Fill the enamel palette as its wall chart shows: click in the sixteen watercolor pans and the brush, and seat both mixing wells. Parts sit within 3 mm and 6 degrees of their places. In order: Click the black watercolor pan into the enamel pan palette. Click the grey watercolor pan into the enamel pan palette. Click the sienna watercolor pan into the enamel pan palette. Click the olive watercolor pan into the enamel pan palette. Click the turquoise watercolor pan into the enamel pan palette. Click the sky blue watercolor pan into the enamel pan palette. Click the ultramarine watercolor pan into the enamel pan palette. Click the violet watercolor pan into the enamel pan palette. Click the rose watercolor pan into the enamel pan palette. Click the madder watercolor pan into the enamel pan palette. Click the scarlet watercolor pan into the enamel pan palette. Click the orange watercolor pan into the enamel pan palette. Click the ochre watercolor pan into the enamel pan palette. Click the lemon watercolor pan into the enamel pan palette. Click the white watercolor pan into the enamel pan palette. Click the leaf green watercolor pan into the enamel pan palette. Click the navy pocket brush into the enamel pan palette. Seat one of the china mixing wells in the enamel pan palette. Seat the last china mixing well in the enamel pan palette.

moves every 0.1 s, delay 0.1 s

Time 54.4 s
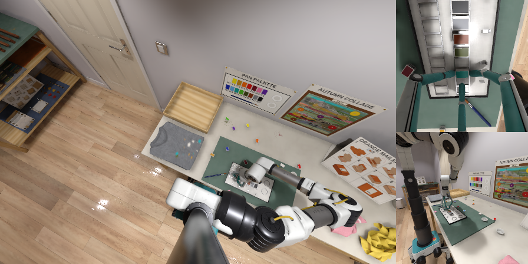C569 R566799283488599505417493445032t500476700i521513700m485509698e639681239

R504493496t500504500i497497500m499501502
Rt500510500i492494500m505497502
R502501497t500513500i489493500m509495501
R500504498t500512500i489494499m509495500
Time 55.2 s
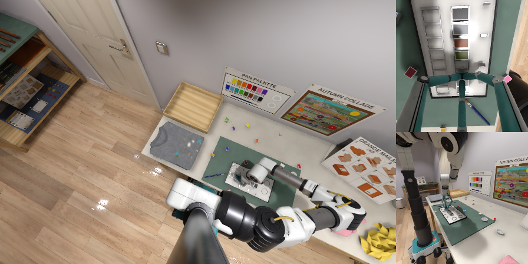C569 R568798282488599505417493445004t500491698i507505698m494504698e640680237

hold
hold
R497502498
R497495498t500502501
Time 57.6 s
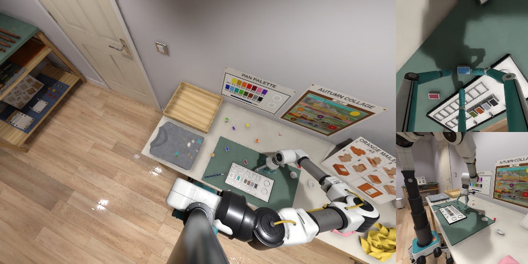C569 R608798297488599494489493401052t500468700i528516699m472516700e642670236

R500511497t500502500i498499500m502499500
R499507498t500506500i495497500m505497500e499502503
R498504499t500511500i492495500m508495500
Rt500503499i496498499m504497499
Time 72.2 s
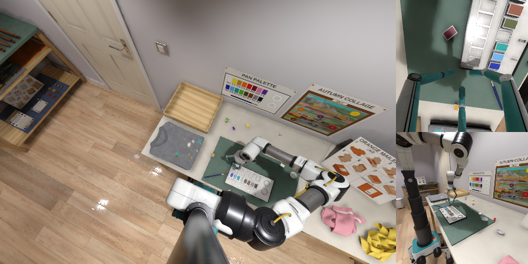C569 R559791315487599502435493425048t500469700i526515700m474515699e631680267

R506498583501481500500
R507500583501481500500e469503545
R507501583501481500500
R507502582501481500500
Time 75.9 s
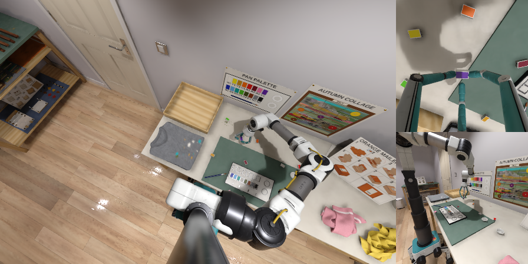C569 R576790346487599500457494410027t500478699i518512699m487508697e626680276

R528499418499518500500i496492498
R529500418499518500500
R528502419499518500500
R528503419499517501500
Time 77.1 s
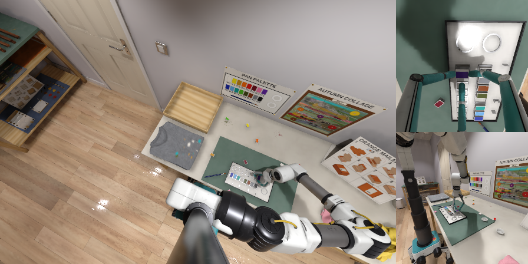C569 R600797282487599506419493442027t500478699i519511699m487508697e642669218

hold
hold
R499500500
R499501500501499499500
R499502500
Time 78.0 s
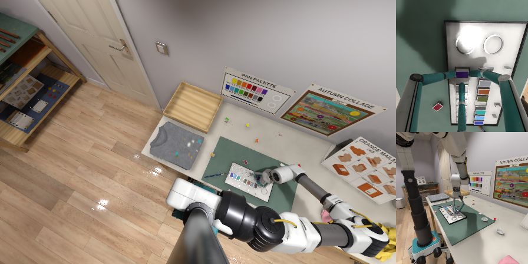C569 R600799282488599506420494441029t500477699i520512700m487508697e642670219

R499497500t500498500i501501500m498501500
R499492500t500497500i502501500m497502500
R499488500t500499500i501500499m498501500
R501489498
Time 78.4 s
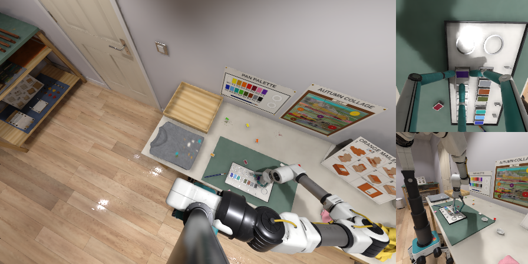C569 R600798282488599506420494441033t500475699i522513700m484509697e642670219

R503493496t500502500i497498500m498501502
R503497496t500508500i493496500m503498502
R502500498t500511501i491494501m507496502
R500504499t500511500i490494500m509495500e500500503
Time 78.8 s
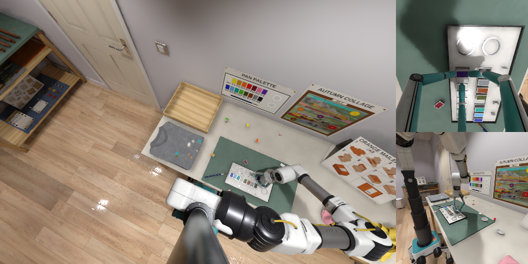C569 R602796282488599506419494441022t500482700i516509699m486508699e642668216

R499508499t500505500i496498500m504498500e500502505
R499510499t500505500i495497500m503498500e500503504
R499511499t500503499i497497499m503498499e500503505
R499510499t500505498i494495498m507496497e500503503
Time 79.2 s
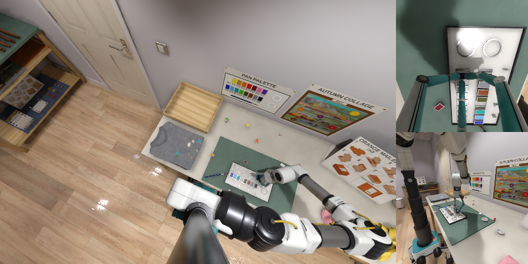C569 R603798282488599506419494441009t500489699i510507699m492504699e643668218

R498510499t500505498i494495498
hold
hold
R496500497
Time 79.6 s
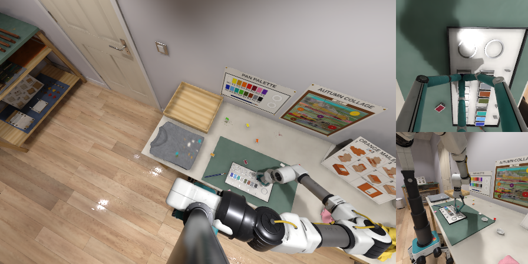C569 R603798283489599507419495441001t500492697i506505697m495502697e643668219

R495493497t500502501
R492488496499498501500t500500501i501499501m499501500
R488484495500496501500t500496501i504502501m495503501
R476483490501491503500t500488501i511506502m488508502
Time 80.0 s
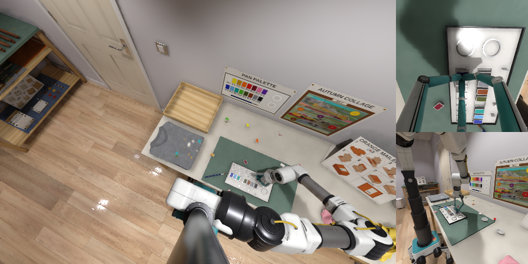C569 R601795281488599506421493440003t500491698i507504698m494503698e642667217

R463483484501485504500t500495501i505503502m494504502
R447486477502478506500t500493501i507504501m493504501
R436490472501473507500t500491500i508505500m492505500
R430495469501471508500t500485500i513507500m487507500
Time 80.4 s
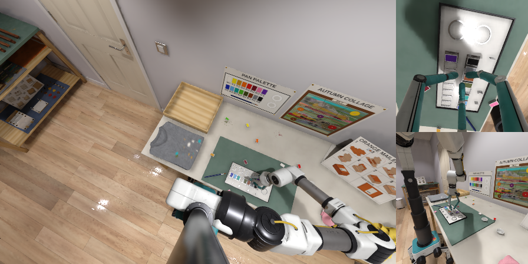C569 R589791276482598505433491427023t500482699i515509700m485509699e642666215

R428498469500470508500t500488500i511506500m489507500e499514518
R429501469499470508500m493504500e499517526
R431503471499471508500e497521534
R440508475498475507500e496524533
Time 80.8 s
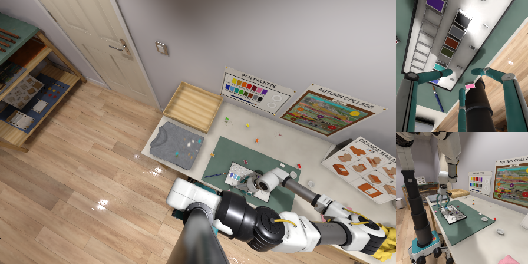C569 R562791264472596496467486407052t500468699i528516700m472516699e642673224

R452512480499480506500e493524530
R469514487499487504500
R483513492499493502500
hold
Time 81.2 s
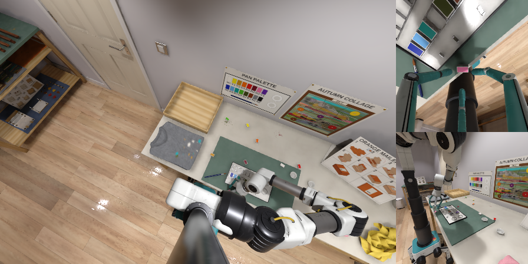C569 R550795258468594489485483402052t500468699i528516700m472516699e640680233

R497504498500499500500
hold
hold
hold
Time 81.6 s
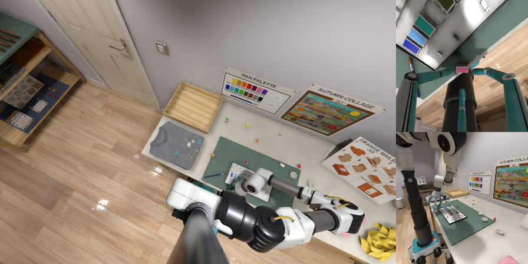C569 R549797258468594488486483402052t500468699i528516700m472516699e640681233

R499504500
R499508499t500502500i498499500m502499500
R499511499t500504499i495497499m505497499
R499511499499499500500t500502500i498499500m501499500
R499508500t500506500i495497500m505497500
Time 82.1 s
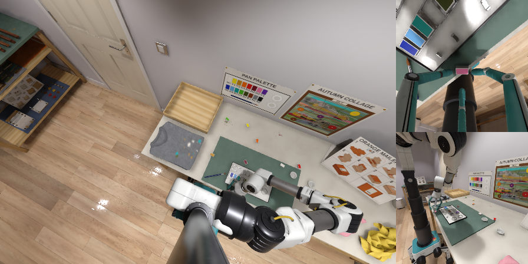C569 R549799258468594488486483402048t500470699i526515699m474515699e639682234

Rt500510501i491495501m508495501
R498502500t500502499i496498499m504498499
Rt500505499i492496498m507496498
Rt500504498i494495497
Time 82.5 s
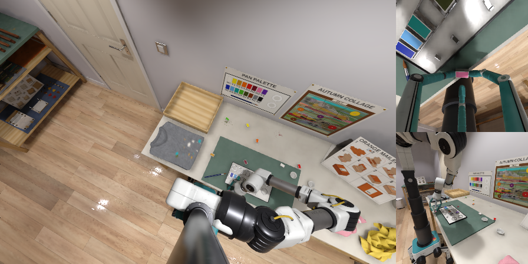C569 R549801257468594487487482402033t500477700i520512700m481511699e639684235

Rt500507499i494495499m506497499
R499499499i496494499
Rm502499500
R499495499i495493498
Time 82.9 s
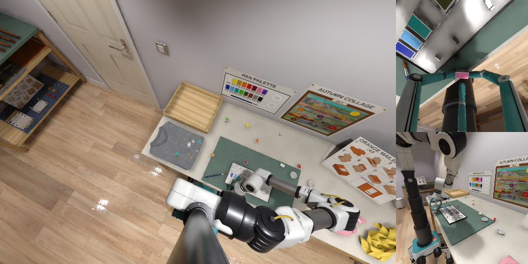C569 R549801258468594487487482402027t500478699i518512699m487508697e639684235

R499490500501501500500t500504499i495492498
R505482503501503500500
R514474508500508500500
R528473516500515500500
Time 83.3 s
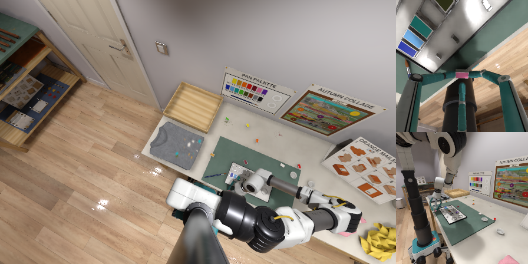C569 R550799258468594488486483402027t500478699i518512699m487508697e639682233

R544477525500523500500
R556485531500529500500
R564491536500532500500
R567497537500534500500
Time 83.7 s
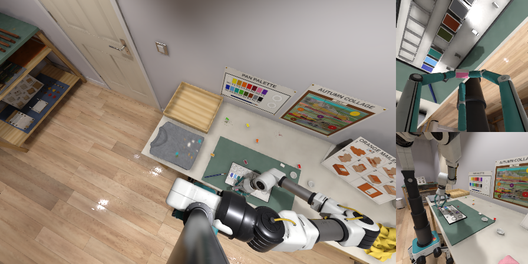C569 R565791267466594497460483410027t500478699i518512699m487508697e642671218

R568501538500534500500
R562505534501531500500e500489485
R552511529501526500500
R536514520501519499500
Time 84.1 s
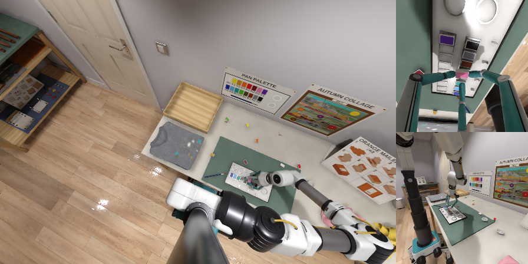C569 R585791279467594508433482428027t500478699i518512699m487508697e642667213

R520515512501512499500
R508511505
R502506501i496492498
hold
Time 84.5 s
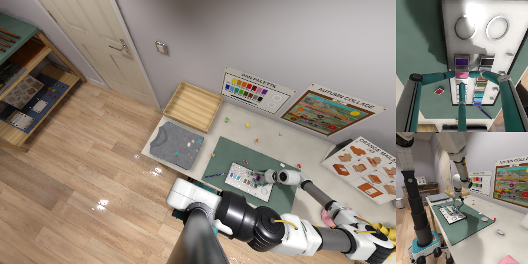C569 R594796285469594514421483441027t500478699i518512699m487508697e642668214

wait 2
R498499500
hold
R497499500
hold
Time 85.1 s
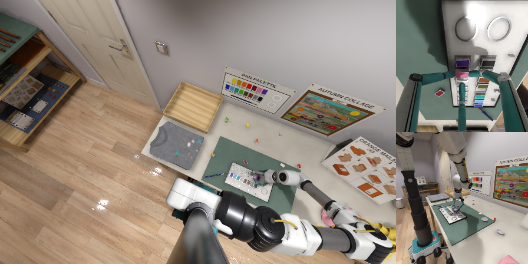C569 R595797285469594515421483441027t500477699i519511699m487508697e642668214

hold
hold
R498500499499498500500
R499501499499497501500
R499503499
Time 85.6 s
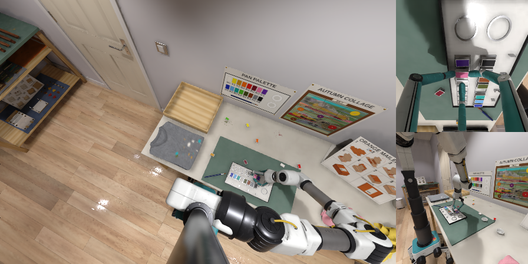C569 R594797285469594514421483441027t500477699i519511699m487508697e642668214

R499503499t500504499i496495498
R498503499t500501500i499498500
R498502499t500499500i501500500
R498500499t500499500i501500500m499501500
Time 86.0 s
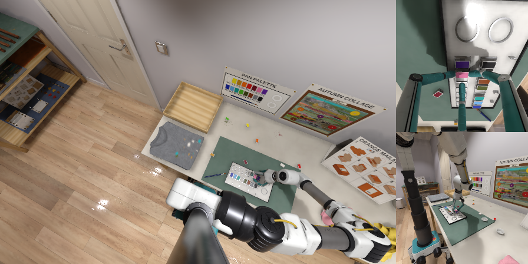C569 R594798285468594513423482439028t500477699i519511699m487508697e642669215

R499497499t500498500i501501500m498501500
R499492499t500498500i502501500m497502500
R499488499500500499500t500499500i501500500m498501500
R500489499499500497500i501500500m496502501
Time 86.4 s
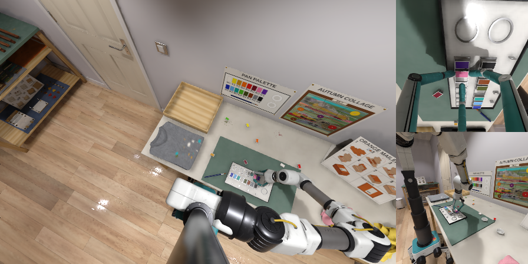C569 R595798284468594513423482439032t500475699i521512700m485509698e642669215

R502493498498500495500t500502500i497498500m499500502
R500497499496501491500t500508501i492496500m504497502
R497500500494502487500t500511500i489494500m508495501
R496504501494502486500t500512500i489494500m509495500
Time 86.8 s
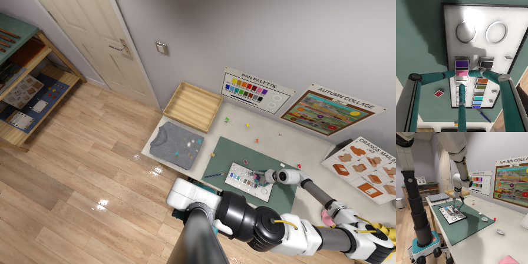C569 R595796284474596511421485440025t500480700i517510700m485508700e642668217

R497507501495502488500t500506500i495497500m505497500
R499510501497501492500t500505500i496498500
R499511499i496497499m504498499
R500511498t500505498i493494497m507496497
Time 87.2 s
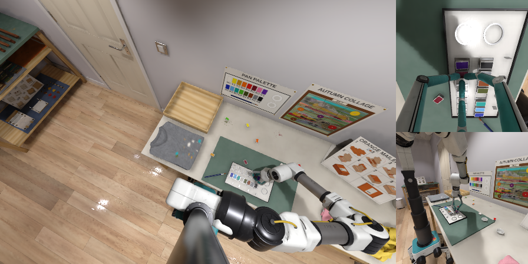C569 R596797284486599506419492442008t500489699i509507699m492505700e643669221

Ri493493498m507496497
hold
hold
R497500497
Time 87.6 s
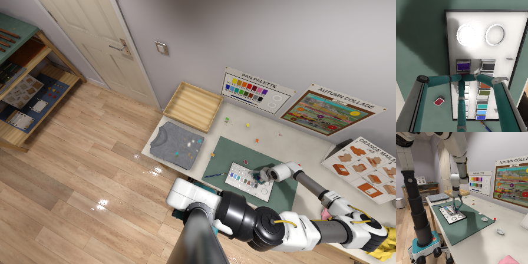C569 R597798285488599506419494442000t500492697i504505697m495502698e643670223

R497493498
R496488500499498501500t500499501i500499500m501501499
R495485504500495501500t500497502i504502501m497503501
R490483512501488501500t500490501i511506501m489508501e501494508
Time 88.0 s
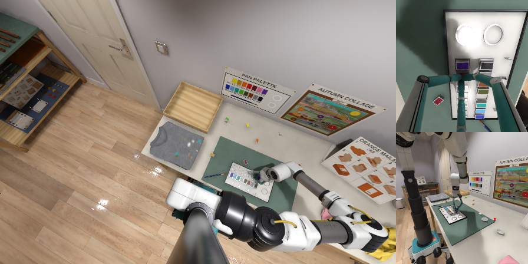C569 R596797284487599505419493442000t500492698i505503698m495501698e643669222

R484484522501480502500t500496501i506503501m494504501
R478488532501471504500t500493501i508504501m492505501
R475493539500465505500t500491500i509505500m492505500
R473497543500462505500t500485500i513508500m487508500
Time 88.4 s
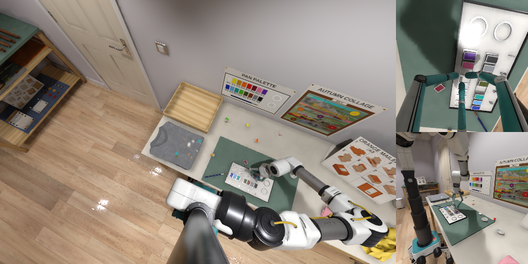C569 R592792290484599504432492427018t500485700i513508699m487507699e643669228

R473500543500462505500t500487500i512507500m489507500
R476506537500467504500i507504500m493504500
R481510529500474504500
R487513518500483502500
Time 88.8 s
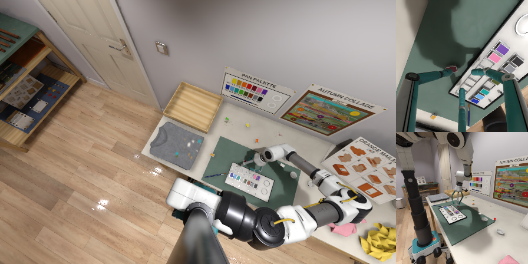C569 R583793305478597494473488404051t500468700i528516700m473516699e639675248

R493512509
R496508503
hold
R499501500
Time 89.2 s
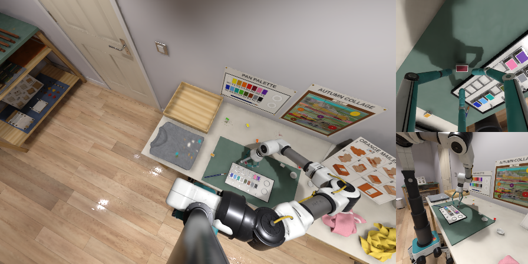C569 R580796308478597491484487402052t500468700i528516699m472516699e637677252

hold
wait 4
R499498499
hold
hold
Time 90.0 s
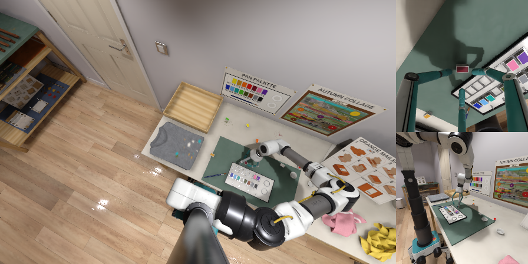C569 R581797308478597492484488402052t500468700i528516699m472516699e637677252

R500504499
R500508499t500502500i498499500m502499500
R500511499500499500500t500505499i495497499m505497499
R499510499t500503500i498499500m501499500
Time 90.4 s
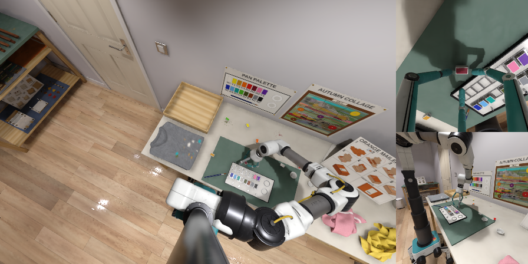C569 R581799308478597491484488402047t500470700i526515699m474515699e637678252

R499508499t500506500i495497500m505497500
Rt500510501i492495501m508495501
Rt500503499i496498499m504498499
Rt500506498i492496498m507496498
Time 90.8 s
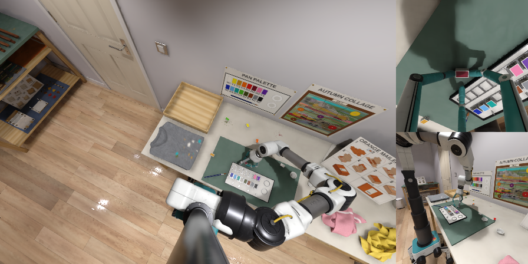C569 R581801308478597491485488402033t500477700i520512700m481511700e636680253

Ri493495497
Rt500508499i493494499m506496499
Ri495493499
Rt500506499m502499500
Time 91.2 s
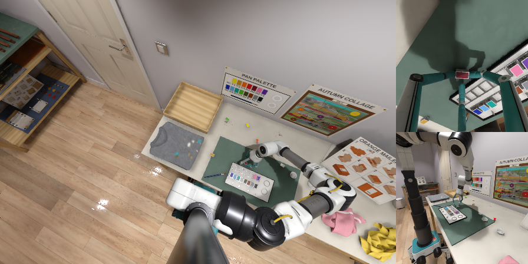C569 R581801308478597491485488402026t500479699i518513700m487507697e636680253

R499496499t500505499i494492498e502496499
R499490499500501500500e503493497
R500482496500504500500e507487490
R502475489500510500500
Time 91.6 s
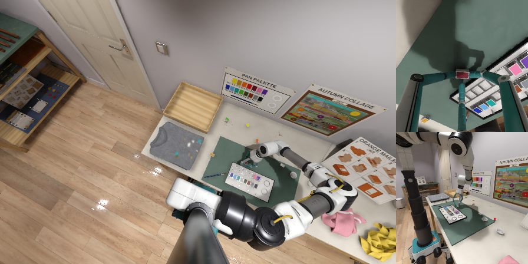C569 R581800308478597492484488402026t500479699i518513700m487507697e637679253

R505474479500519500500
R509478469500530500500i495491498
R512486461500538501500
R514494457500542501500
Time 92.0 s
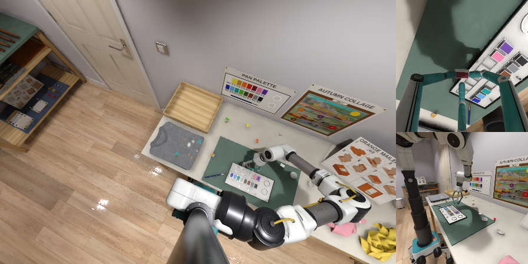C569 R584792299476597499456488411026t500479699i519512700m487507697e642672238

R513501459500540501500
R511508466499534500500
R507512475499525500500
R503514486499515500500
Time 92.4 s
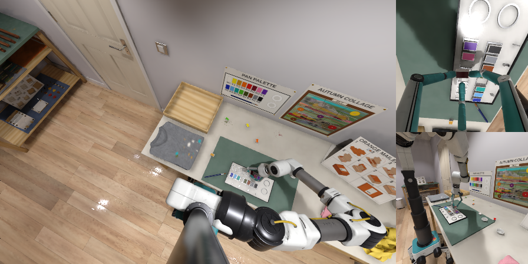C569 R588793290477597508426488434026t500479699i519512700m488507697e643670225

R501511493500507500500
hold
hold
hold
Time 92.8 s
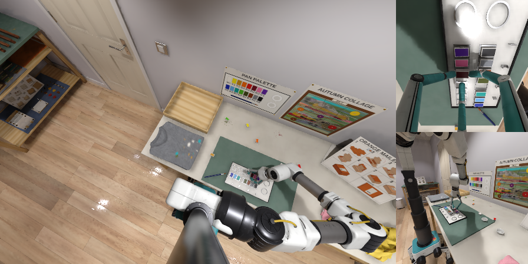C569 R589797287477597510420487441026t500479699i519512700m488507697e642670222

hold
R498501501500499499500
R498503501500499498500
R498504501
R498504501t500504499i496493498
